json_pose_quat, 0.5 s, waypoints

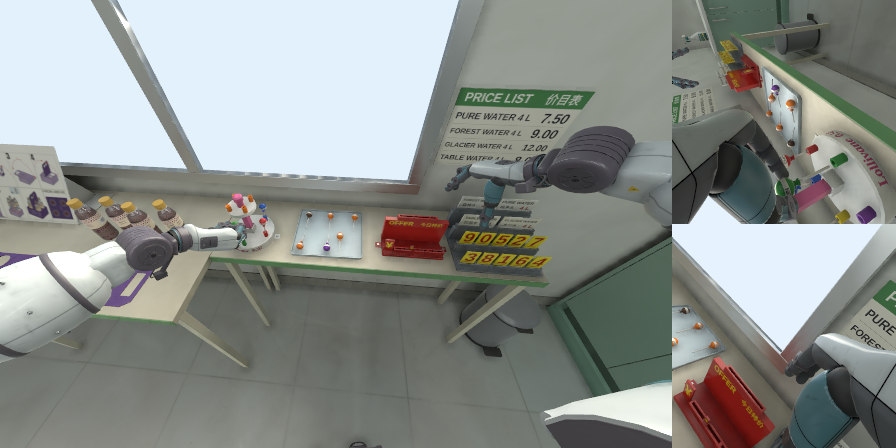R 569 -438 265, 10 1 -99, 98 15 10, 119, tips 21 -14 152, 30 130 154, 6 130 154. L 704 240 138, 90 -8 -43, 17 96 20, 9, tips 22 -38 153, 24 -80 155, 9 -55 81. Base. Camera 174 -12 678, 67 -10 -74, -15 -99 0
{"right": {"position": [0.569, -0.438, 0.265], "rotation": [0.033, 0.652, 0.756, 0.038], "gripper": 0.119, "thumb": [0.021, -0.014, 0.152], "index": [0.030, 0.130, 0.154], "middle": [0.006, 0.130, 0.154]}, "left": {"position": [0.704, 0.240, 0.138], "rotation": [0.533, 0.128, 0.835, 0.037], "gripper": 0.009, "thumb": [0.022, -0.038, 0.153], "index": [0.024, -0.080, 0.155], "middle": [0.009, -0.055, 0.081]}, "base": [0.000, 0.000, 0.000]}

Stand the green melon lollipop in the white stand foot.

{"right": {"middle": [0.006, 0.130, 0.155]}, "left": {"position": [0.704, 0.240, 0.126], "rotation": [0.531, 0.127, 0.837, 0.035], "gripper": 0.000, "thumb": [0.022, -0.042, 0.152], "index": [0.024, -0.076, 0.153]}}
